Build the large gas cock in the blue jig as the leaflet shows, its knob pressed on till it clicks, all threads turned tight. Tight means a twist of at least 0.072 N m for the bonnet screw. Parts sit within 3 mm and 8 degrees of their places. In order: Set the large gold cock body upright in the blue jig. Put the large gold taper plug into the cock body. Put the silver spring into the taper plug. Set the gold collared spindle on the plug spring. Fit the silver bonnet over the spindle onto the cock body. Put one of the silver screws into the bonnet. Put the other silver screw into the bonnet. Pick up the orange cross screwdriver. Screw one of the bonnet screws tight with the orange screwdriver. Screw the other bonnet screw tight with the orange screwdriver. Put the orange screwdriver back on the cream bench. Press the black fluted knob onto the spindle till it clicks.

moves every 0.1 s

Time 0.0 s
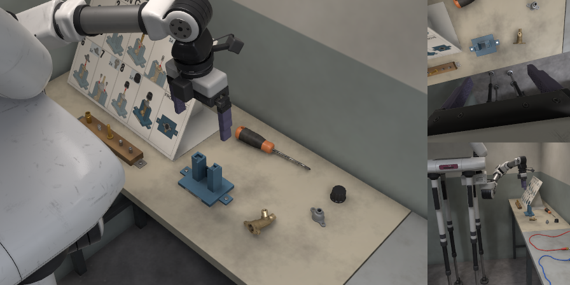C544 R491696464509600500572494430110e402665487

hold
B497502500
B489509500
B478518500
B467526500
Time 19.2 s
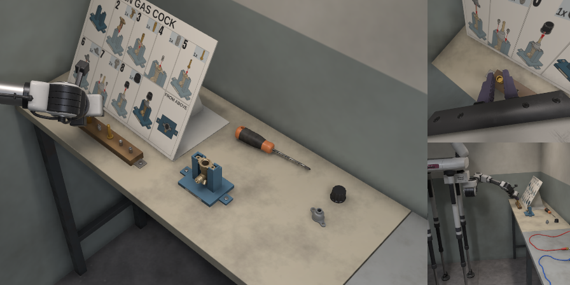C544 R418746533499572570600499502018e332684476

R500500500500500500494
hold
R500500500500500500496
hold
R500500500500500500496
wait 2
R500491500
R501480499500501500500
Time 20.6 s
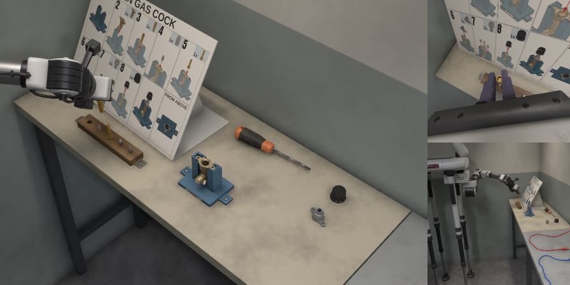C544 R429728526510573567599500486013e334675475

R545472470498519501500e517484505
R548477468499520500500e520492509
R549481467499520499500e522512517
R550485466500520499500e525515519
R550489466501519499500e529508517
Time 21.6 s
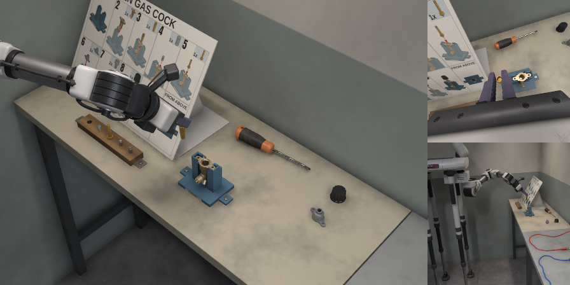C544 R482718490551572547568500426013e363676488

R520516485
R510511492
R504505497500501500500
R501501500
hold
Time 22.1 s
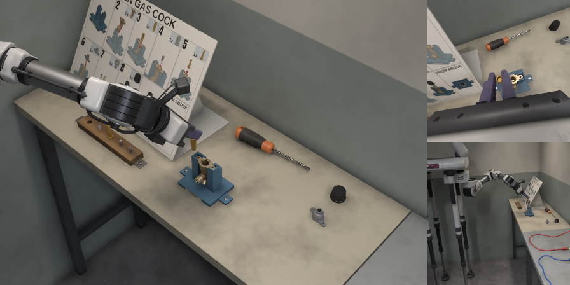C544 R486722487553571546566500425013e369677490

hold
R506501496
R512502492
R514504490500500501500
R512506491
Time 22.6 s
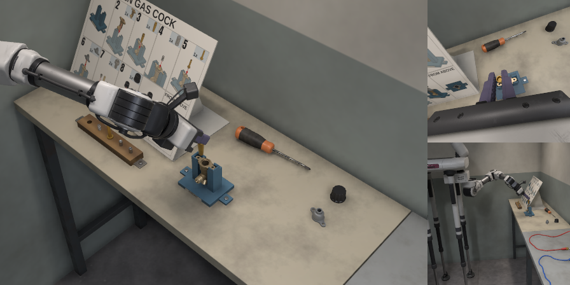C544 R490723484552572546566501425013e375677491

R508506494
R504506496
R501509499
R500513499
R500515499
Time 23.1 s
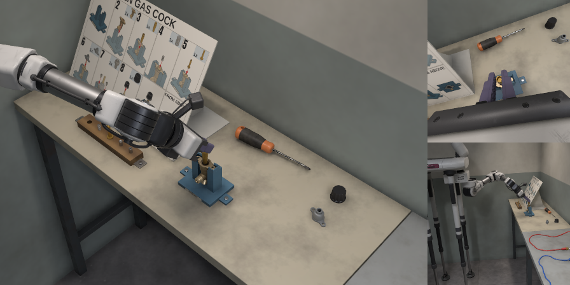C544 R492729483552572546566501425013e378680491

R500515500
R500516500
R500515500
R500513500
R500509500
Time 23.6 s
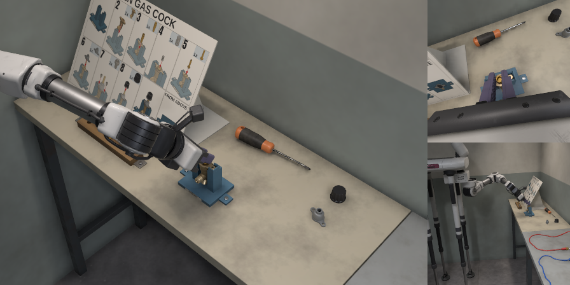C544 R492736483552572546566501425013e379684492

hold
R500502500
hold
hold
R500500500499500500510
hold
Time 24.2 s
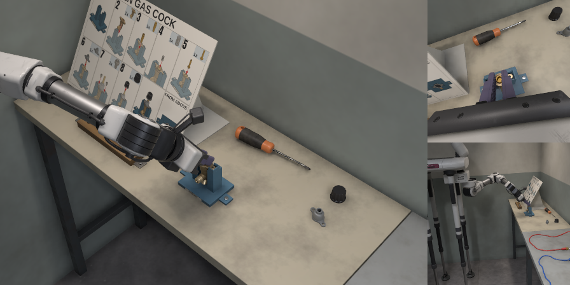C544 R492737483552572546566500425013e379685493

hold
hold
hold
hold
hold
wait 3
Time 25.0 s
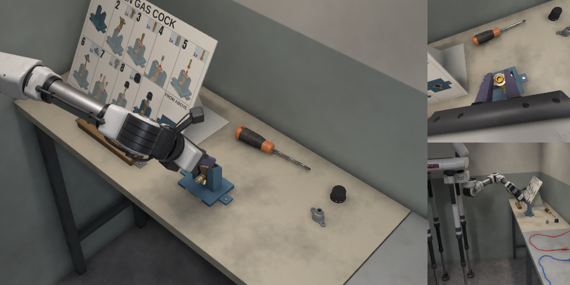C544 R492737483552572546566500425023e379685493

R496493497
R490485494500500500496e493487496
R480477494501500500500
R471472498501500499500
R459475509501499498500
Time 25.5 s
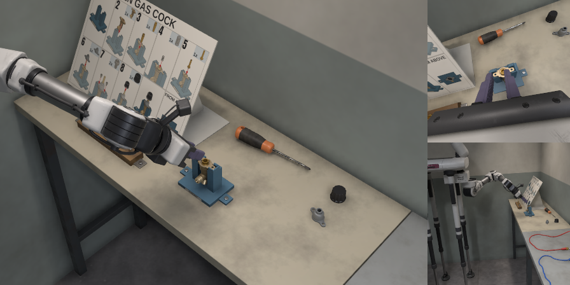C544 R484728481553571547566501425022e371679491

R450480520502499498500
R445487526503499497500
R444492528503499497500
R444497529502499497500
R444502529502499497500
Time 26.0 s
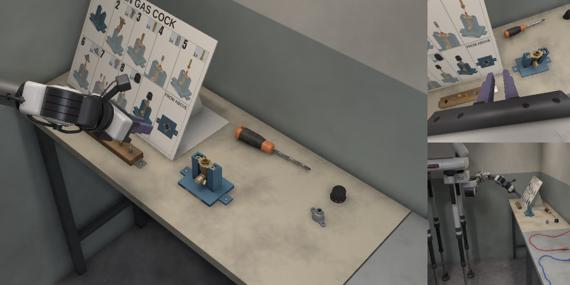C544 R456722493555567550567500426019e334683477

R445507529503499497500
R446511530503499497500
R448517530502499497500e455521450
R450522530502499497500e464520452
R457528530503499498500e473523461
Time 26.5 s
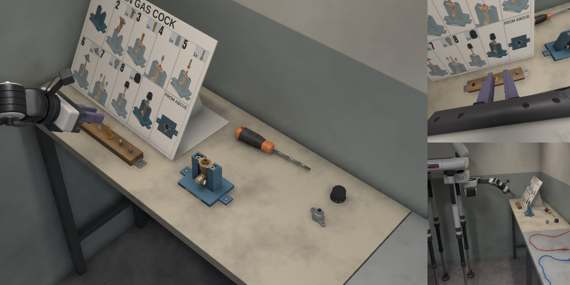C544 R428729509558561554568500427019e307695452

R467533529502499498500e484526475
R485531523
R500525516
R505515509501500500500
R503506504
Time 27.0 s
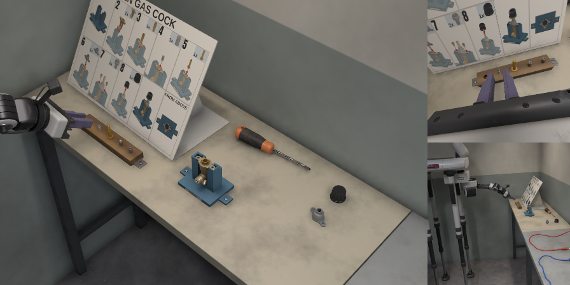C544 R421743520559559556569500427019e305706448

R501501501
hold
hold
hold
R504505504
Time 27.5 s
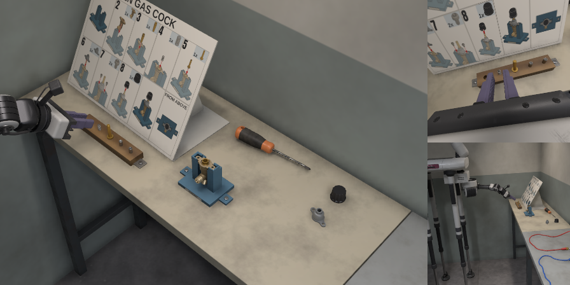C544 R421743520558559556569501428019e305706448

R508510509
R510513511
R510512510500500501500
R508509508
R506506506
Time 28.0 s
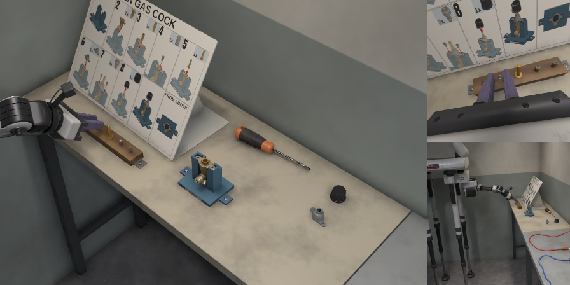C544 R426749525558559556569501428019e309710454

R503503503
hold
hold
R500500500500500500497
hold
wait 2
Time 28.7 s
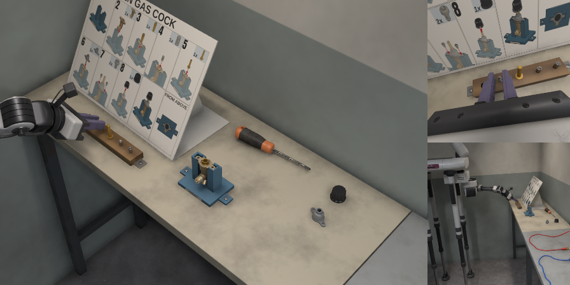C544 R426749525558559556569501428016e310711455

R500500500500500500497
hold
R500500500500500500497
hold
R500500500500500500497
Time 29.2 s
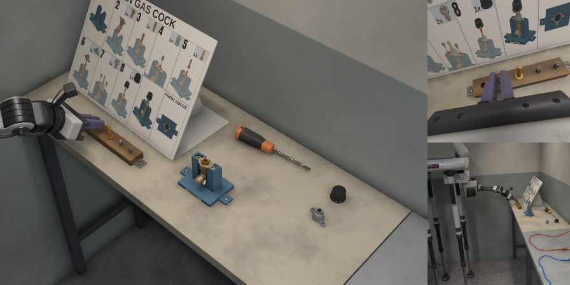C544 R426749525558559556569501428007e310711455

hold
hold
hold
R500492500
R501483499
R507471495
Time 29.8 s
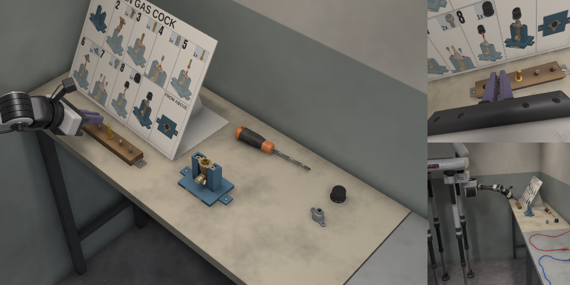C544 R427745525558559556569501428007e310708456

R515463490
R526458483
R535457477
R541460473500501500500
R544464471
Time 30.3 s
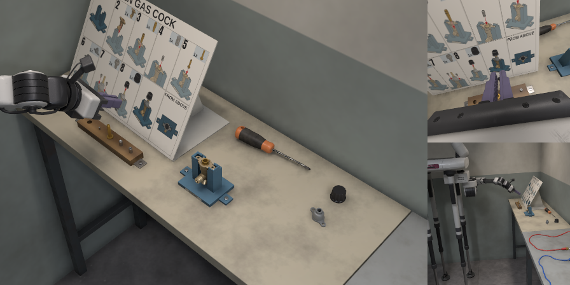C544 R443723514558559556568501427007e318695466

R547470469500501500500
R550476467500501500500
R552484466500501500500
R553492466500501500500
R553502465
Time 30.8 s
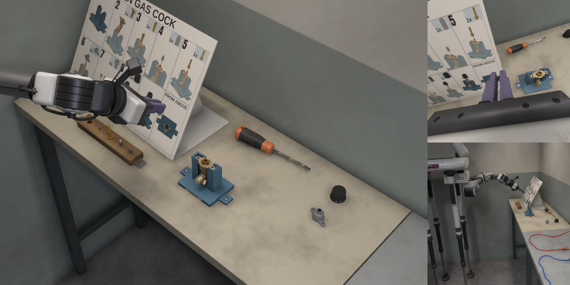C544 R467714499559559555568501426007e343684483

R552512466500501500500
R548522468
R542529472500501500500
R528530480
R515527489500501500500
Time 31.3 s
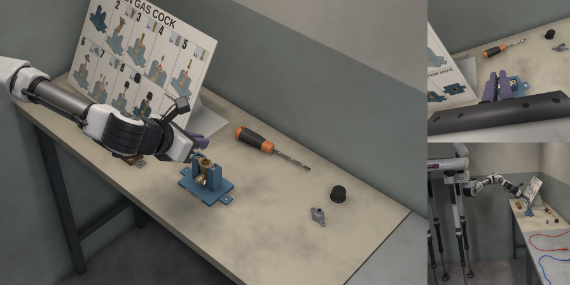C544 R491727483560559554567501425007e374686492

R505517496
R502508498
hold
hold
hold
R500503501
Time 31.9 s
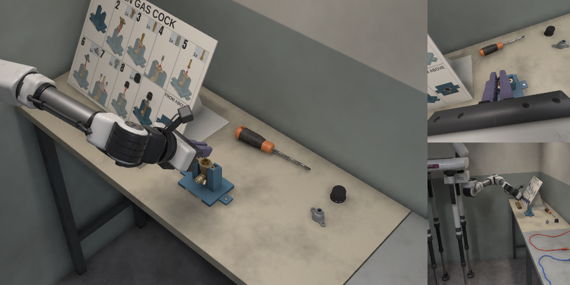C544 R492730482560559554566501425007e376689493

R500506501500500499500
R500508501
R499509500
R500510500
R500509500
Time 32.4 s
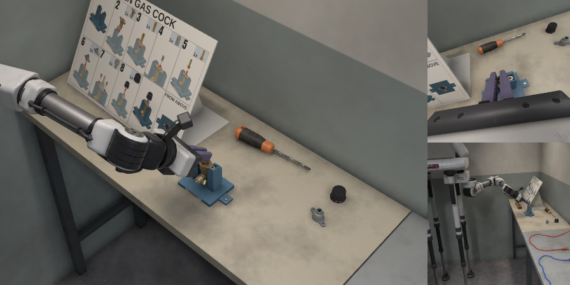C544 R491734483560559554566500425007e376692493

R500505500
hold
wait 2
R500500500500500500509
hold
hold
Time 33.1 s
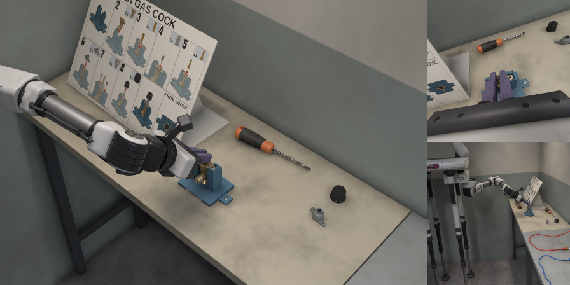C544 R491735483560559554566500425007e376693493

hold
hold
hold
R495494496
R489487492500500500505
R479478492499499501500
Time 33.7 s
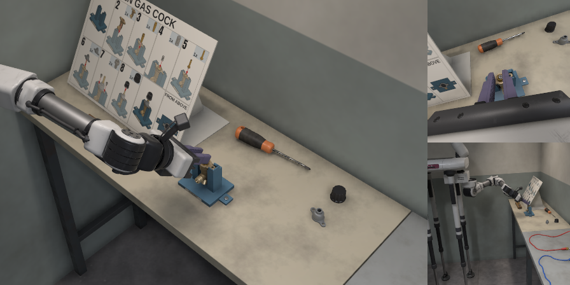C544 R489733481560559554566500425016e375691493

R470474497499498501500
R459474508498496502500
R450477519497494503500
R445483527496493503500
R443490530496493503500
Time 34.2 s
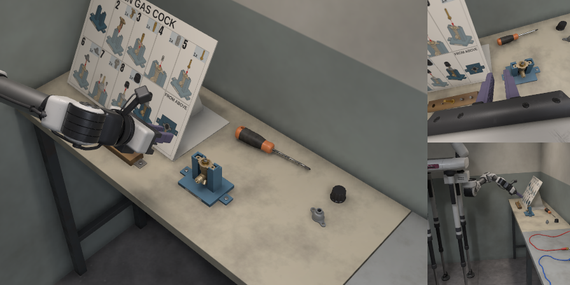C544 R467721486554563556572500430021e351684486

R443498531496493503500
R443505531497493503500e442507466
R445513531497493503500
R448520531497493503500
R456529531497493503500
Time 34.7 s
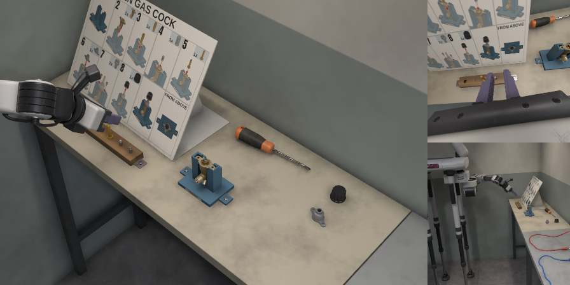C544 R440723501544569557579500439021e322690469

R466535529497494502500
R483533523498496502500
R497526516
R503516509500499501500
R502507504
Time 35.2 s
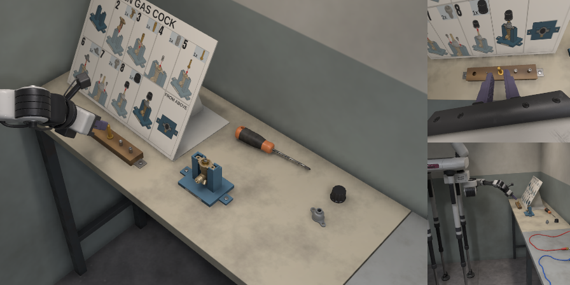C544 R430739513538572558583500445021e318698466

hold
hold
R503506504
R506512509
R508514511
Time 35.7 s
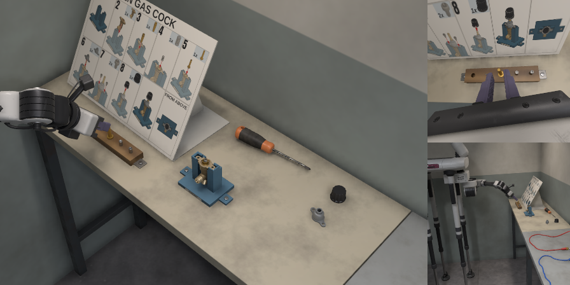C544 R431742515538572558584501445021e319700467

R508513510
R506510507
R504508506
R502504503
hold
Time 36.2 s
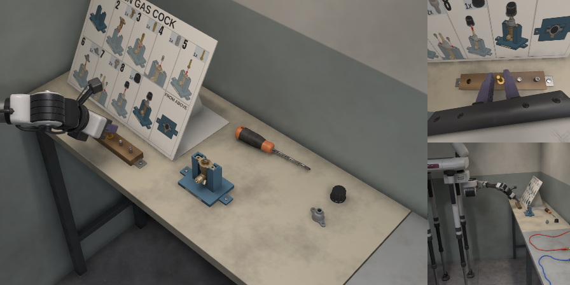C544 R434747519538572558584500445021e322703470

hold
R500500500500500500494
hold
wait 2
R500500500500500500495
hold
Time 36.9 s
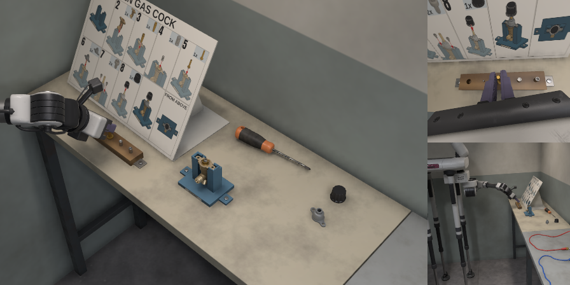C544 R434747519538572558584500445009e322703470

R500500500500500500497
hold
hold
hold
R500500500500500500497
hold
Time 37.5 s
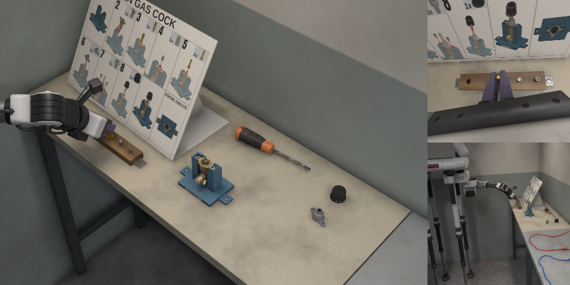C544 R434747519538572558584500445007e322703470

hold
R500494500
R501488500
R509482495
R519480488500502500500
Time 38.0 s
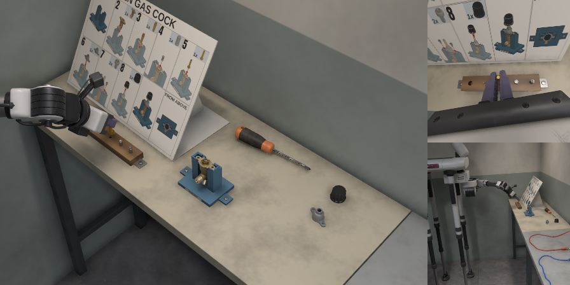C544 R436741518538572558583500445007e323700471

R532479480500504500500
R542479474500506500500
R548480470499507500500
R549481469500507500500
R549481469500507500500e547481522
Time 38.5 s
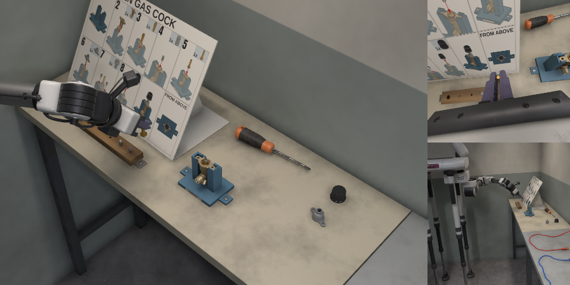C544 R459731503544572553577500436007e341693483

R549481469500507500500
R549481469500507500500
R549482469500507500500
R549485470500507500500
R545490472500506499500
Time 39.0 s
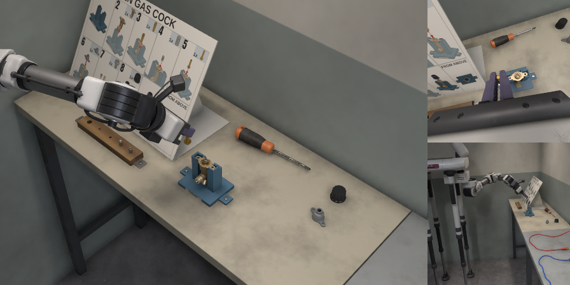C544 R485722487550573547568500427007e368685491

R532500480
R517509489500502500500
R507510495
R503505498
hold
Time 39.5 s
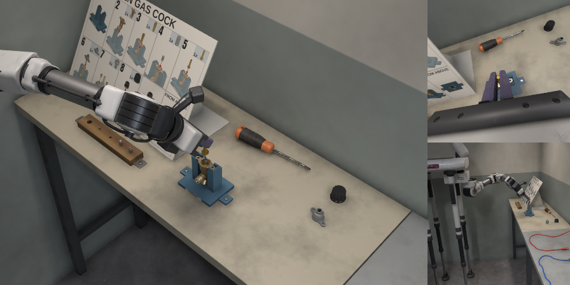C544 R492725483551573546566500425007e379685493

hold
hold
R500503501
R500506501
R500508500e500499500
R499508500
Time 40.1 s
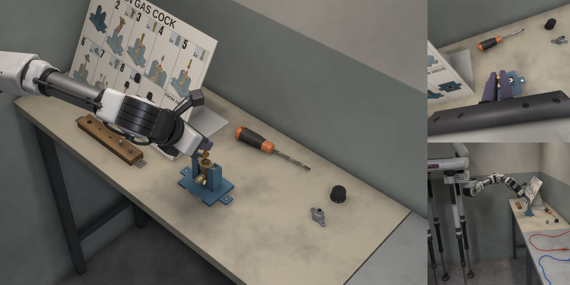C544 R492727483551573546566500425007e379686493

R499508500
R500508500
hold
hold
hold
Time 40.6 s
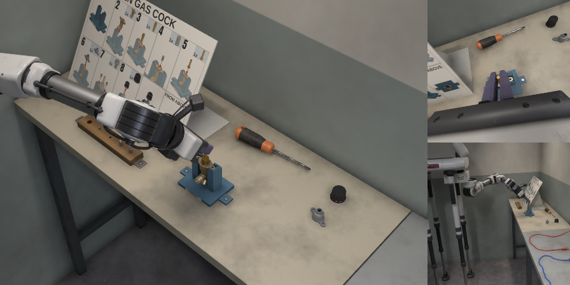C544 R492729483551572546566500425007e379687493

R500501500500500500512
hold
hold
hold
hold
hold
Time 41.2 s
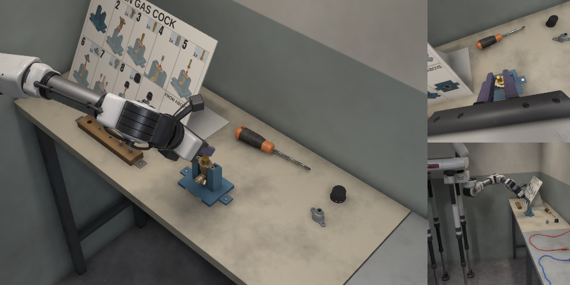C544 R492730483551572546566500425019e379687493

R496493497
R494486492500500500518
R499483484501502499500
R511487477501505498500
R531500472502508497500
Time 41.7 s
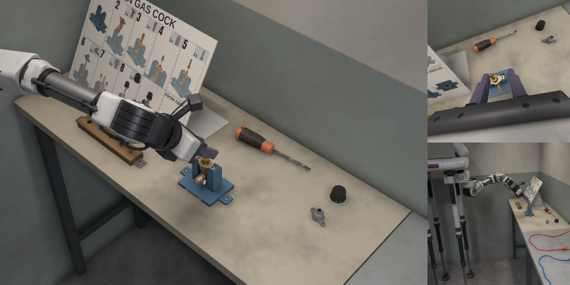C544 R494724475555571544563500422037e380684493

R547513471502511495500
R555521471503513494500
R556522472503513494500
R556523472503513494500
R556525474504513493500
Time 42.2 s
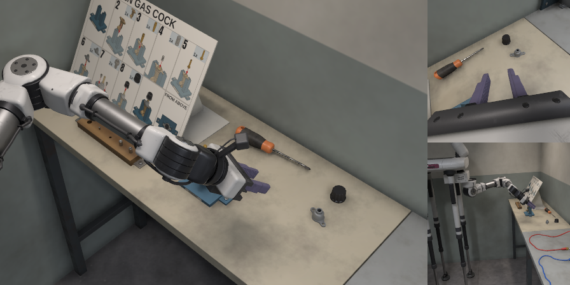C544 R519733462569564535546499411037e403693492

R555528478504512493500
R551529484503511494500
R538526492502508496500
R524522500502504497500e514513494
R513514503e507506497
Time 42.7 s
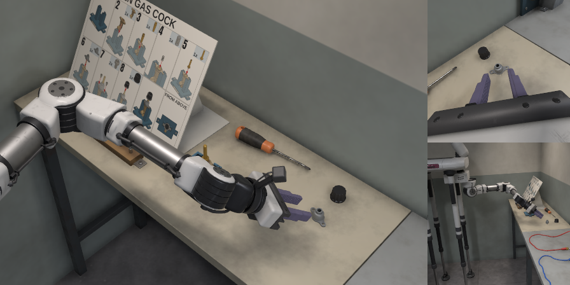C544 R542747456579556527531501405037e419704487

R506506503e504504498
hold
hold
hold
R507506503
R513510505
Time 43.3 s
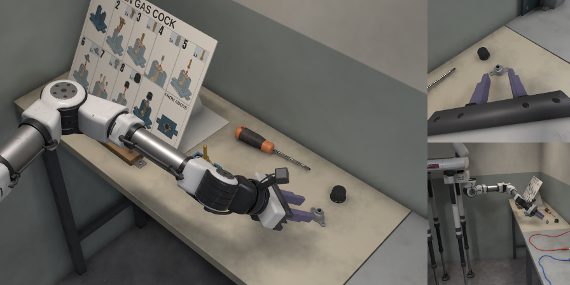C544 R544749456579555526531501405037e420705486

R517513506
R516511506
R513509505
R509507504
R505504502
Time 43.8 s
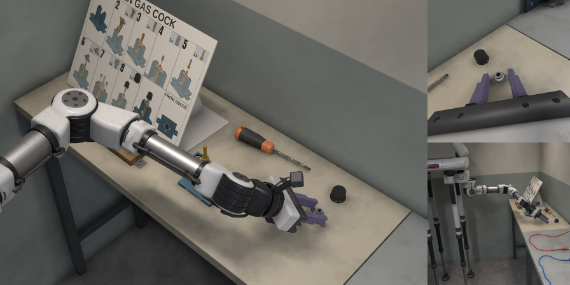C544 R552754459579555526531501405037e425708484

hold
hold
R500500499500501500493
hold
hold
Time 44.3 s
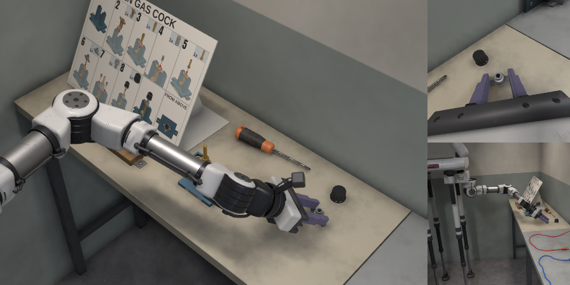C544 R552754459579555526531501405037e425709484

hold
R499500500500500500493
hold
R500500500500500500493
hold
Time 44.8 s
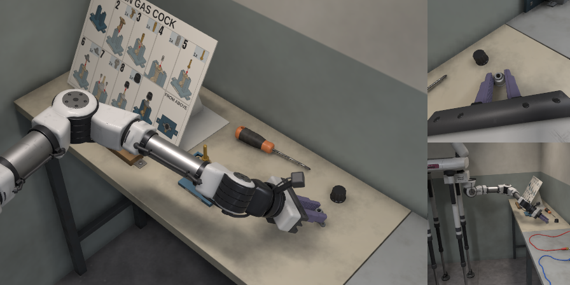C544 R552754459579555526531501405023e425709484

R500500500500500500493
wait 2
R498485502499499500500
R494470505499498500500
R483459512500496501500
R471457519500493501500
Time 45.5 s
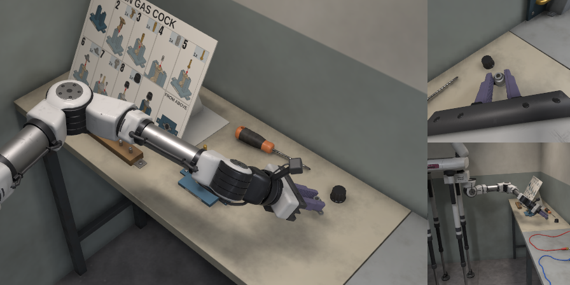C544 R548744462578556528533500406023e422702486

R463457525500491500500
R459459528500491500500
R456463529500490501500
R454466530500490501500
R453470531500490500500
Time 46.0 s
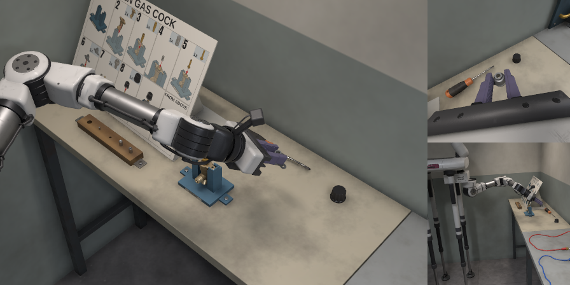C544 R527724475572556540548500412023e403689491

R451474533500490500500e454481504
R449478533500490500500
R447483532501490500500
R447492529501490499500
R450501523500492499500
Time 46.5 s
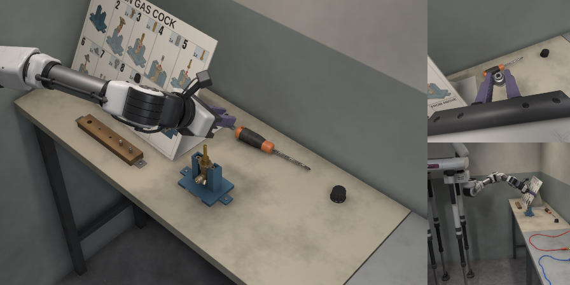C544 R500714491565555552563501422023e377683492

R466510508500495500500
R484514494500497500500
R496512491
R499506495
R500502499
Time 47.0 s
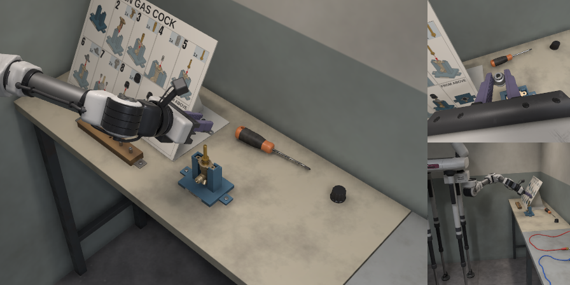C544 R491719491562555556567500425023e370686492

hold
hold
hold
R500501492
R501502483
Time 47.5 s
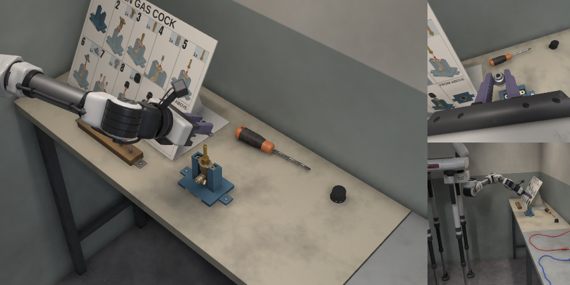C544 R491719489562555556567500425023e370686492

R502504480
R502505483500500501500
R501506488
R500506493
R500509497
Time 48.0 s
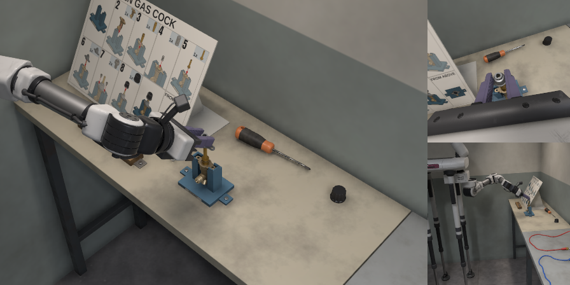C544 R491722483562556556567501425023e375686493

R500513499
R500517500
R500520500
R500520500
R500520500
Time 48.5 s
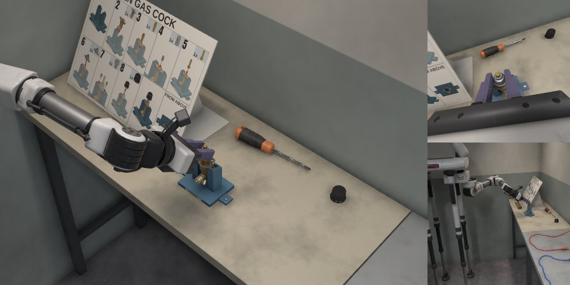C544 R491731483562556556567501425023e376691493

R500516500
R500510500
R500505500
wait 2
R500500500500500500511
hold
